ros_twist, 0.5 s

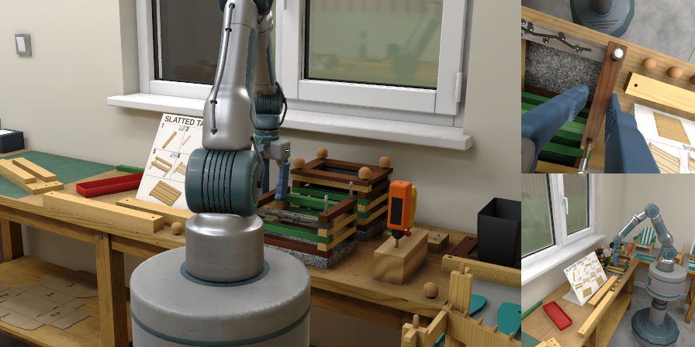R 505 18 132, -1 0 -100, 34 94 0, 33. Base. Camera -1130 -325 647, 94 21 -27, 22 -98 0

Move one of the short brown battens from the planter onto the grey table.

twist: {linear: {x: 0.000, y: 0.000, z: 0.001}, angular: {x: 0.00, y: 0.00, z: 0.00}}
gripper: {position: 0.010}
cmd_vel: {linear: {x: 0.000, y: 0.000}, angular: {z: 0.000}}
